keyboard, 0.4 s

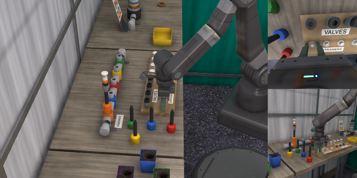R 110 1027 1178, 0 100 0, 10 0 100, 28. Base. Camera 1063, -1 62 78, 100 1 0

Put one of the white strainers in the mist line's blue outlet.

> x19
